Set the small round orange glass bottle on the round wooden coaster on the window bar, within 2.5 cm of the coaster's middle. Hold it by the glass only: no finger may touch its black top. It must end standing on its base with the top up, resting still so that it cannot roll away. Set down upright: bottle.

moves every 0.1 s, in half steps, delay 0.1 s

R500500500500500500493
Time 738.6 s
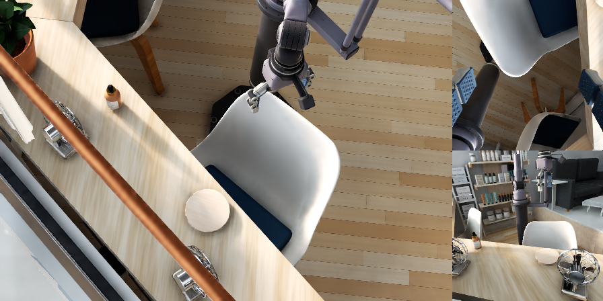C567 R547780398502600496410500457106

R490502505499502497500
R476506513494506494486
R455510524490512489500
R434514535486518484493
R418516546480524483500
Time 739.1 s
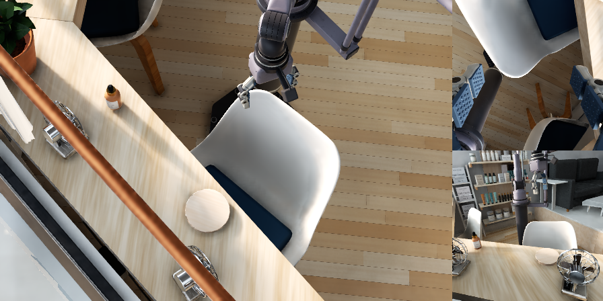C567 R537783403509599489406505465085

R409518553474530484500
R403520556472532488500
R402520557472534492500
R401522559472534497500
R404524558472534499500
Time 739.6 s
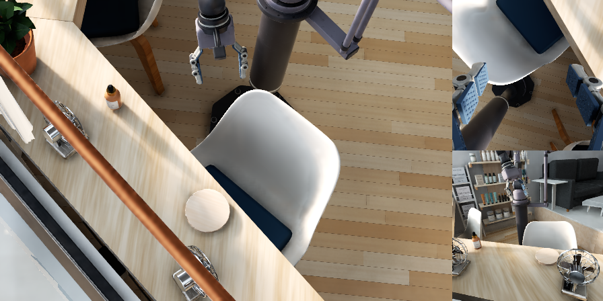C567 R511788419512590459401510493085

R402524557473534502500
R400526556473534507500
R399530558476532509500
R402534557479530511500
R400538552481528512500
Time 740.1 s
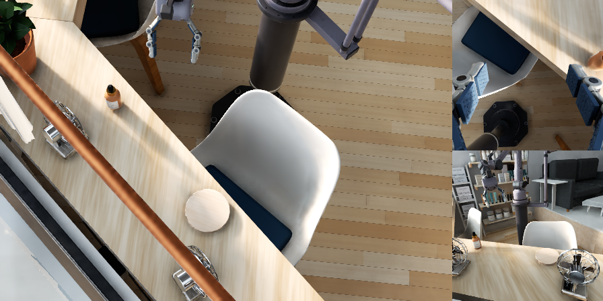C567 R487795433494578438402507519085

R401544547481524512500
R408548540486520512500
R420548531489514510500
R439544519492510509500
R457536509494506506500
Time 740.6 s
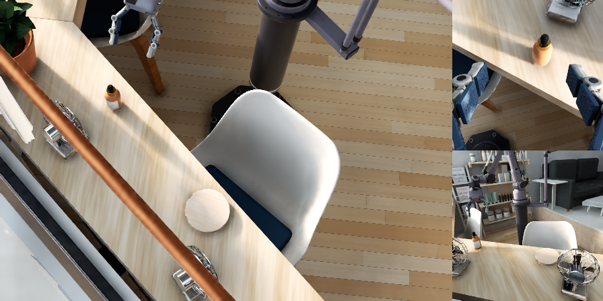C567 R463807444474566430407502536085

R469528505498504503500
R481518500499502502500
R491510499499500502500
hold
hold
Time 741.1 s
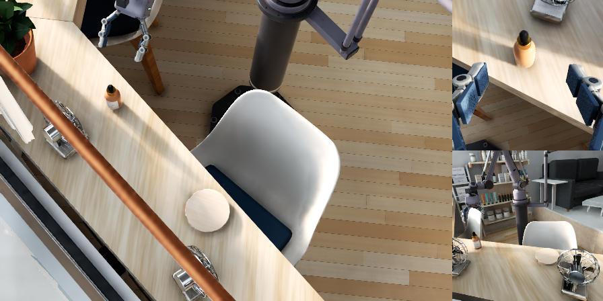C567 R457812445471563428408500538085

R501502498
R498520487
R493542473
R488564458
R485576448
R485572448
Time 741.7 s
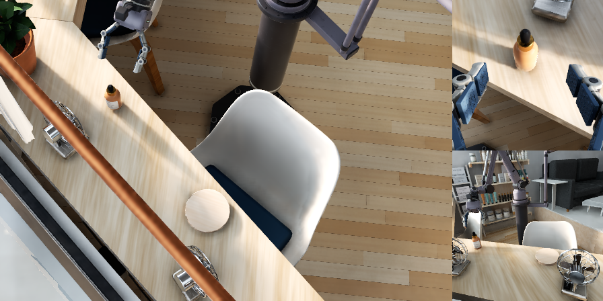C567 R455821439470563428408500538085

R487562452
R489550460
R492536471501500498481
R493522481
R496514488
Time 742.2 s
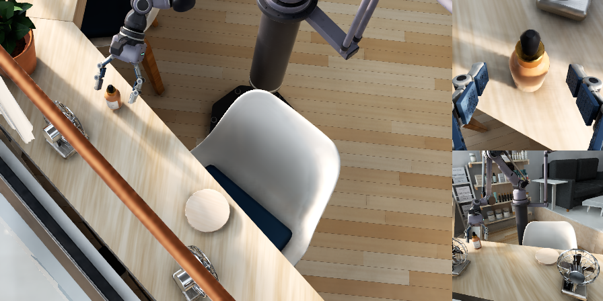C567 R451837427471564429408500538076

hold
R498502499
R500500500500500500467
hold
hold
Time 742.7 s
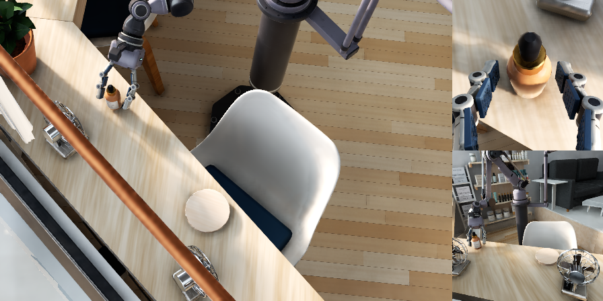C567 R451838426471564429408501538055

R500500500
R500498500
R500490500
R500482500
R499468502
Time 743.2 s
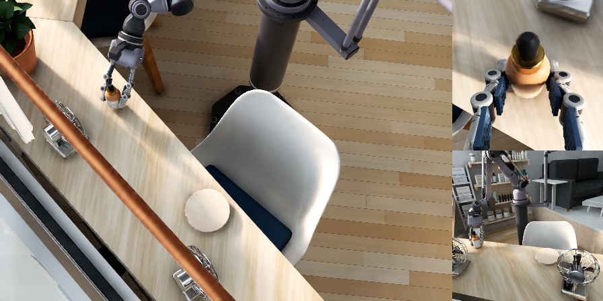C567 R451837426471564429408501538037

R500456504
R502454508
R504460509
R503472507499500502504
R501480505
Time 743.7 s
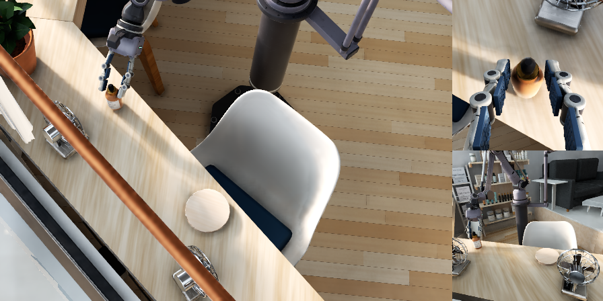C567 R451826428471564429408500538039

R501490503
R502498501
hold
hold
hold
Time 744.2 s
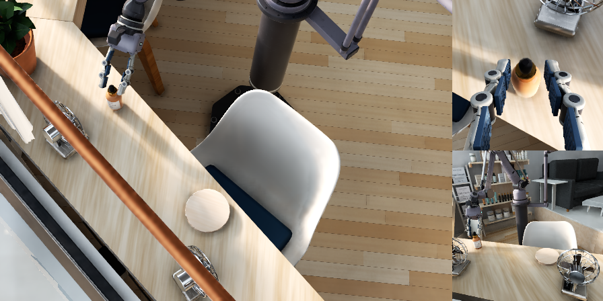C567 R451824428470563429408500538033

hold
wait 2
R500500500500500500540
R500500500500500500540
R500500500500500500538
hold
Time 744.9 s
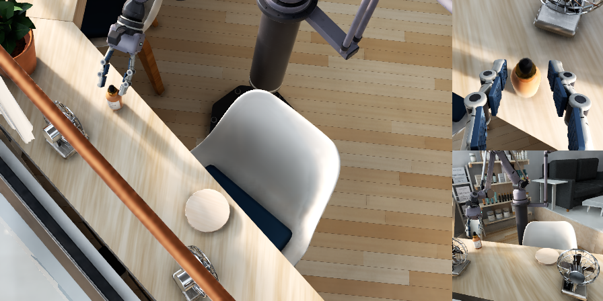C567 R451824428471563429408500538057

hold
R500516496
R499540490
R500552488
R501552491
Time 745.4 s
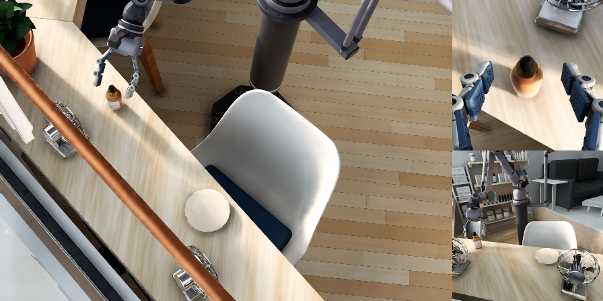C567 R451830427470563428408500538075

R500540496
R500528500
R500516500
hold
hold
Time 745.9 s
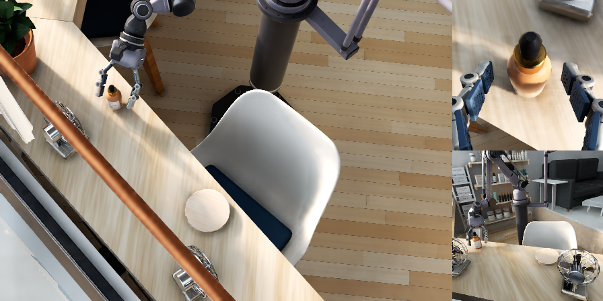C567 R451838426470563428408500538075

R500498500500500500460
R500500500500500500460
R500500500500500500460
R500500500500500500469
hold
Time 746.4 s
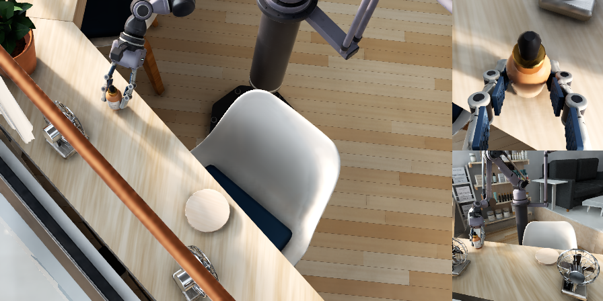C567 R451838426470563428408500538038

hold
R500498500
R500490500500500500495
R501478503
R501464503
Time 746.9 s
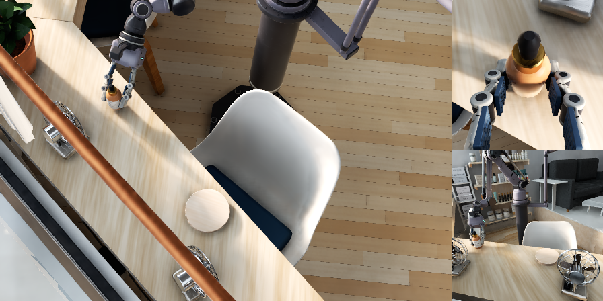C567 R451836426471563429408500538037

R501454505
R503456507
R502464508
R502472508
R503480507
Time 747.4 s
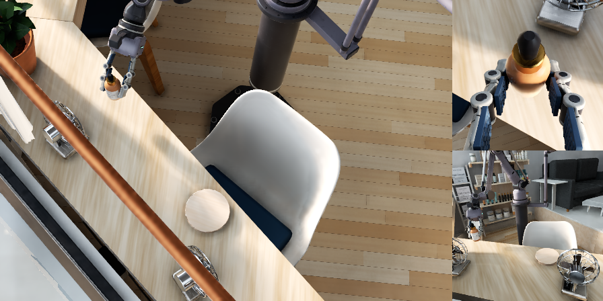C567 R452825428471564429408500538037

hold
hold
R513494482500498500500
R529488464
R542486446500496500500
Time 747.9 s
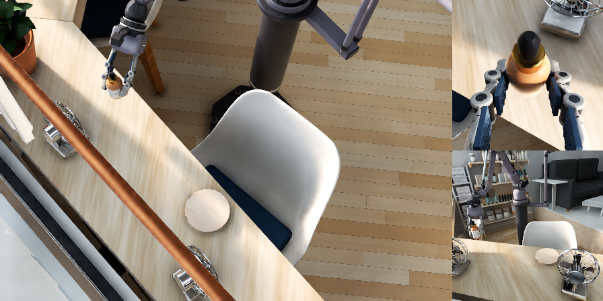C567 R454823426471564428407500537037

R553484432500494500500
R564486422500492500500
R569488413500492500500
R569490413500494500500
R569492413498494499500
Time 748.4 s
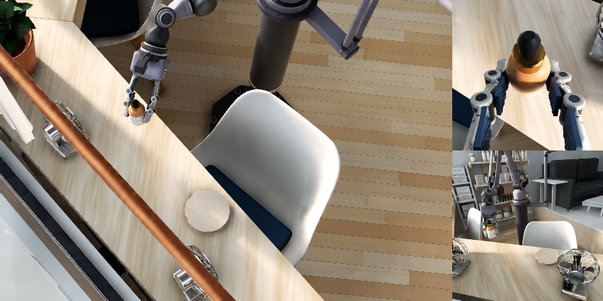C567 R470820405475564427405500532037

R571494414498492499500
R572496413500492500500
R572500413500494500500
R569504413498496499500
R569508413498496499500
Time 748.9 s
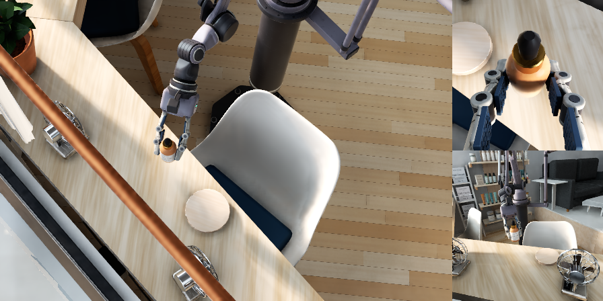C567 R490819381480564426404500526037

R568510415500496500500
R565516420500496500500
R560520429
R550528441
R538534453
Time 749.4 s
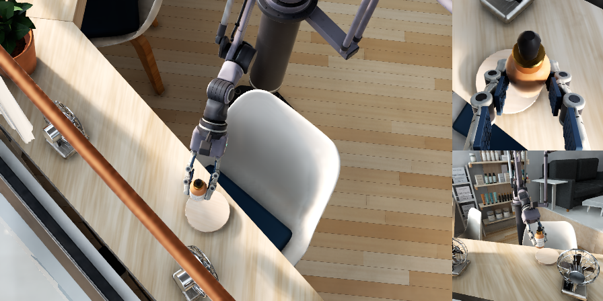C567 R507823359482564425403500524037

R525538471
R514538485
R505532496
R500524500
R500516500
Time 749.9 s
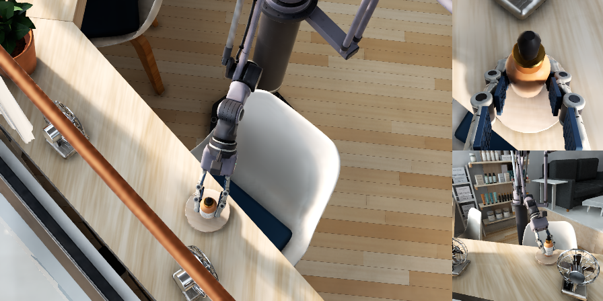C567 R512834353482563425403500524037

R500510500
hold
R500504500
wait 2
R500504500503500499527
hold
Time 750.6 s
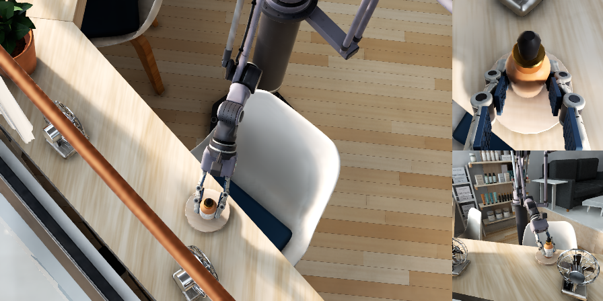C567 R512834353482563425403500524037

hold
hold
hold
hold
R500496507500500500514
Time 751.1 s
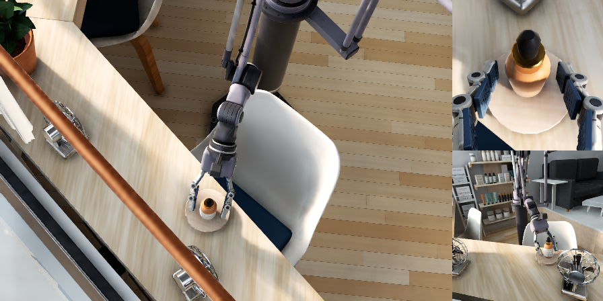C567 R512835353482564425403500524064

R505488519
R508474533500500500524
R511458547
R512446557500500500517
R512440557
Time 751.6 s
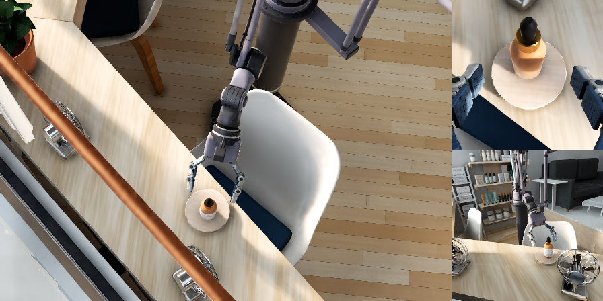C567 R514828362482564425403500524095

R512438554
R510438548
R509446536
R508460526
R505474515
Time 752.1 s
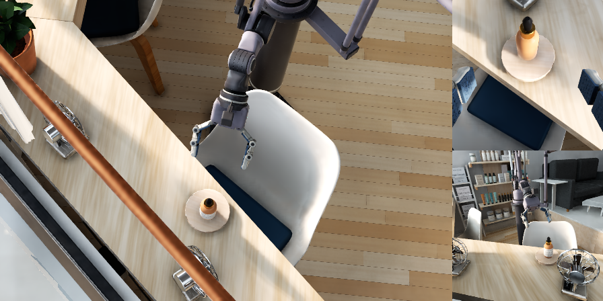C567 R517811376482564426403500524106

hold
hold
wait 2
R499500502
hold
R500500500
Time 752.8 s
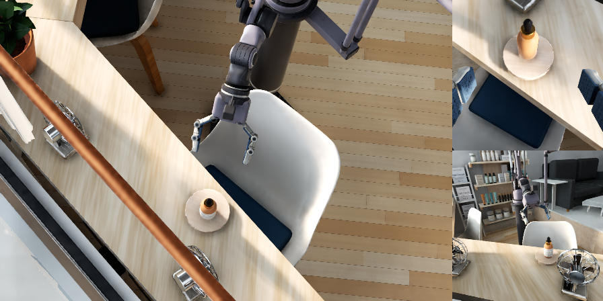C567 R517810376482564425403500524106

hold
hold
hold
hold
hold
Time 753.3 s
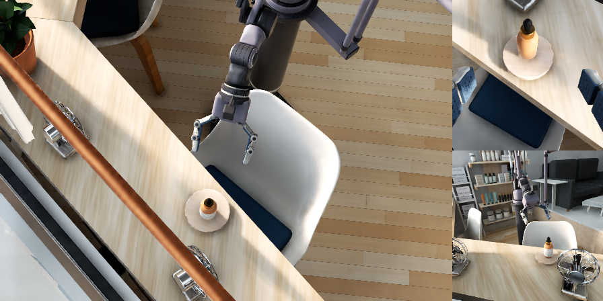C567 R517810376482564425403500524106

hold
hold
hold
hold
hold
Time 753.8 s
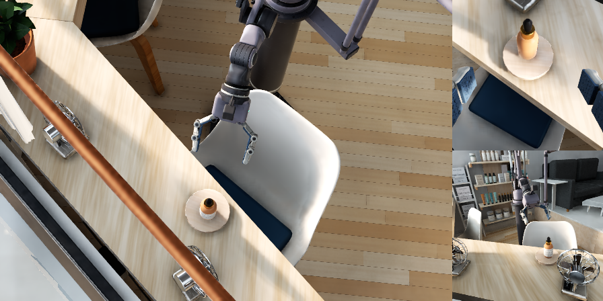C567 R517810376482564425403500524106

done
